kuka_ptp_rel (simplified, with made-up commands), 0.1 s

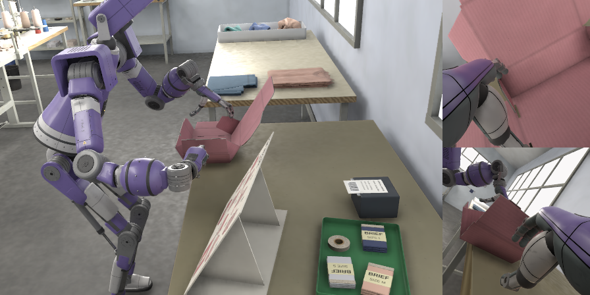R joints 32 41 6 82 120 -86 -87, 433 -256 867, 16 67 -72, 16 70 69, 56, tips 15 12 124, 24 84 126, 6 82 125, -10 41 66. L joints 45 29 -22 131 28 -98 42, 446 119 890, -7 -19 -98, -100 3 6, 96, tips 15 36 106, 21 -129 107, 4 -130 108, -13 -131 105. Torso joints 414. Base. Camera 627 -1618 1579, -8 90 -43, 100 6 -5

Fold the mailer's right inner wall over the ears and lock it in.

R: PTP_REL {A1 0.21, A2 -1.05, A3 -0.53, A4 -0.72, A5 -0.14, A6 -0.08, A7 -0.85}
R: GRIP(51.3)
R: SET_thumb({thumb_x 0.0, thumb_y -1.0, thumb_z 0.0})
R: SET_ring({ring_x 1.0, ring_y 0.5, ring_z -0.4})
L: PTP_REL {A1 -0.94, A2 0.03, A3 0.65, A4 0.22, A5 0.50, A6 0.58, A7 0.28}
